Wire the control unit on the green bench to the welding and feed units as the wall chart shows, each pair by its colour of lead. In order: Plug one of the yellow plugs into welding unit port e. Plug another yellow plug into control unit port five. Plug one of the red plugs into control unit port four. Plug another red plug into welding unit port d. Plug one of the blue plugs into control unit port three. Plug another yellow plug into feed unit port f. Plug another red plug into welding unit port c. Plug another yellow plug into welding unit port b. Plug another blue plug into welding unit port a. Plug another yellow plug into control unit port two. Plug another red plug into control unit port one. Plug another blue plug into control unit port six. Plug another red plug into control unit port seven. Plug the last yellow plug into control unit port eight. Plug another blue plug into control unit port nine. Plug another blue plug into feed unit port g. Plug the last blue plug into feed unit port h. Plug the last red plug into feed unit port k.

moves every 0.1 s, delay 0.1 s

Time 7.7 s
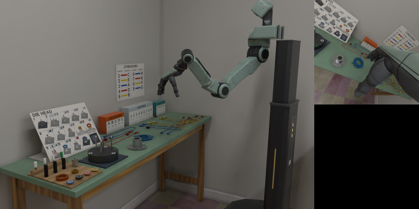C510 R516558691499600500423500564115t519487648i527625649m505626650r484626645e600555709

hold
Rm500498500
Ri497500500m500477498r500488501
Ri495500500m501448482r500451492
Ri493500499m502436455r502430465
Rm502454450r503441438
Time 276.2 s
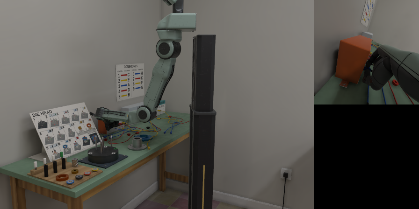C510 R414632764490588547554465577000t519543628i524568631m508554576r486552567e482586675

R500500501
R502500500
R503500499
R503500499
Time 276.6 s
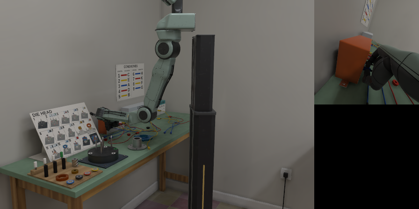C510 R414632764490588547554465577000t520543628i524567631m508554576r486552567e484586674

hold
hold
R501500500
R500500500t503519489i504481488
Rt501507497i501493497
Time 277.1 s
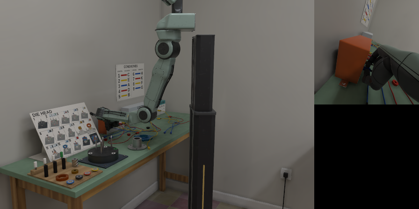C510 R414632764490588546554465577000t521543628i525567631m508554576r486552567e484586674

R500500501t500499500i500500501
Ri500501500
Rt500499500
Ri500501499
Rt501498500i500503500
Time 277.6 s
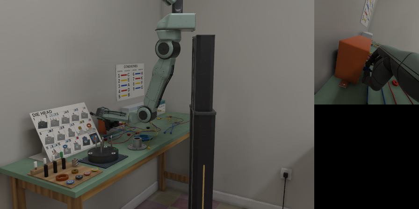C510 R414632764490588547554465577002t520540629i524569631m508554576r486552567e484586674

Rt501494500i499509500m500499504r500499503
Rt502493500i499508499m500499508r500499506
R500500500t501495500i499504499m500498509r500499507
R501498499t501500500m500500507r500499507
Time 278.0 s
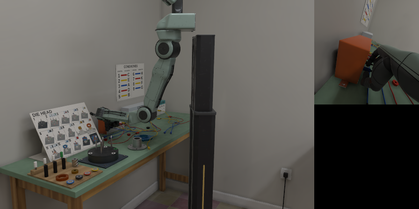C510 R414632764490588547554465577012t522534628i523577630m508552584r486550573e484586675

R507489496t500503500m500500505r500499506
R513479492m500501504r500498504
R517476490r500499503
R518479489
